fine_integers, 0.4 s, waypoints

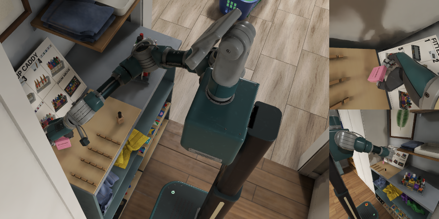R 583 107 91, 14 -16 -98, 74 67 0, 51, tips 15 13 124, 23 79 125, 6 79 125, -10 41 57, -21 41 52. Base. Camera 42 571 1321, 15 -52 -84, -93 -36 6
58325,10672,9129,11974,26882,-1264,5077,1482,1346,12423,2320,7934,12511,585,7912,12536,-978,4096,5715,-2148,4060,5201,0,0,0

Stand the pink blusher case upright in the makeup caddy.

58044,10356,11014,11987,26962,-1300,3613,1500,2844,12224,2258,7151,12418,568,7145,12395,-1072,4249,5578,-2110,4061,5204,6,17,12
